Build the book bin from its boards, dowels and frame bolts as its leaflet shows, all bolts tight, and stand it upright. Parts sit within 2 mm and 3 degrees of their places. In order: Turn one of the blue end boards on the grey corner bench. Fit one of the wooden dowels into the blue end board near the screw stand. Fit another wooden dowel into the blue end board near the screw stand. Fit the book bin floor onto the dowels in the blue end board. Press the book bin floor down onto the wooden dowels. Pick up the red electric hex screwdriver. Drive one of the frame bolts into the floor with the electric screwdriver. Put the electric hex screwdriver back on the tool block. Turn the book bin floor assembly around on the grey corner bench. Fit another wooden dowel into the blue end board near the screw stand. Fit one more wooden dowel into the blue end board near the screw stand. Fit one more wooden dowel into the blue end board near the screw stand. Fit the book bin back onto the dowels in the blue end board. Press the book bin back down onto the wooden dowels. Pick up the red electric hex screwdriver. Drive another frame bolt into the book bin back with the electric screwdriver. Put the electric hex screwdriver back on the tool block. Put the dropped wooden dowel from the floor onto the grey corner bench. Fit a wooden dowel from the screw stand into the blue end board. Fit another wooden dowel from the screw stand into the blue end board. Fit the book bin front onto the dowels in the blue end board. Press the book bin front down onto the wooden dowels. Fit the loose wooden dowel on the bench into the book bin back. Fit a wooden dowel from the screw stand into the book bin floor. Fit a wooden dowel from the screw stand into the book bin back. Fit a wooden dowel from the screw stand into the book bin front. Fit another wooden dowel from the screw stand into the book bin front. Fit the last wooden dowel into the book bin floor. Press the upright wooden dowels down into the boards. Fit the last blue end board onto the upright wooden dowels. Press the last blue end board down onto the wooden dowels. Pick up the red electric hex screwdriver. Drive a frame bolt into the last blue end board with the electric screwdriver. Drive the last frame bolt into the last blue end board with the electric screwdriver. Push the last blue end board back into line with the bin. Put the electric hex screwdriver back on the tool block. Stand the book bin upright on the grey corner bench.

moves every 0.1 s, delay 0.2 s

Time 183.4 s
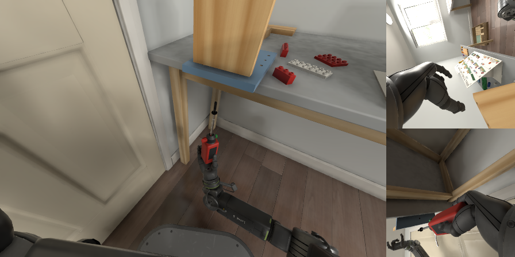C547 R517601319493400500480502598035t517517604i513565606m502563608r488560604l476572592e578623253 L519452314574545550438518576040t513499605i518423605m504471564r492472556l483471551e435486276

R501496505 L498498558506481495500
R501495505 L498504559507481497500
R501495505 L498508559507481499500
R500495504 L498513558508482502500
R500495505 L499518557508483504500
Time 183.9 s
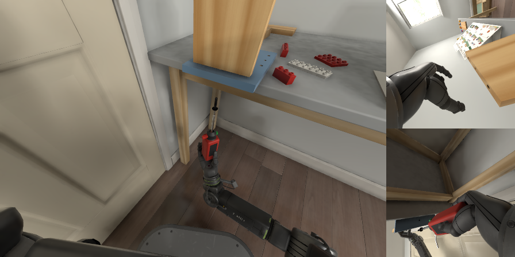C547 R517600321493400500480502598035t517517604i513565606m502563608r488560604l476572592e577623252 L517451340561534572421518558040t513499605i518423605m504471564r492472556l483471551e440488281

R501495505 L500524555508485506500
R501495505 L501528553508486507500
R501496505 L502534549507488509500
R501496505 L504539545506490510500
R501497505 L506545539504494511500
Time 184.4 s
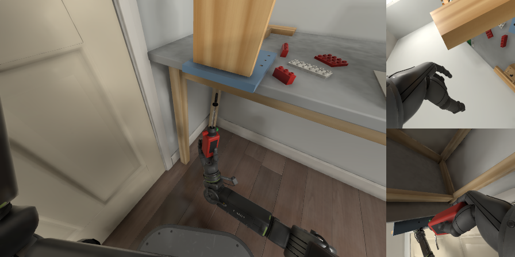C547 R517599323493400501480502598035t517517604i513565606m502563608r488560604l476572592e577623254 L516458363542529586410508542040t513499605i518423605m504471564r492472556l483471551e448492288

R501497505 L508549533503497512500
R500498505 L510552525500501512500
R500498505 L512555518497504512500
R501498506 L513556510495507511500
R501497506 L514556502493510510500e504515513
